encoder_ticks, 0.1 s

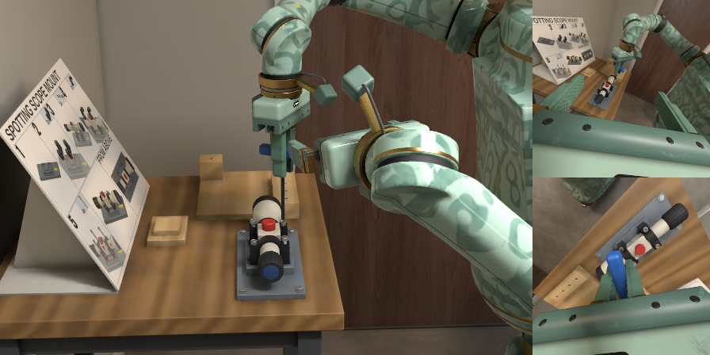R joints 117 23 -105 102 -102 96 -106, 453 -70 159, -1 0 -100, 48 88 0, 15. L joints 20 63 18 113 -68 90 -67, 396 285 327, 19 -96 -18, -97 -21 10, 110. Torso joints 319. Base. Camera 510 1241 666, -2 -93 -37, -100 3 -1
3378,2313,857,3203,884,3139,842,15,2278,2767,2255,3337,1271,3070,1287,110,319,0,0,2048

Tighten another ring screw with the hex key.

3377,2313,857,3204,883,3139,840,0,2278,2767,2255,3337,1271,3070,1287,110,319,0,0,2048
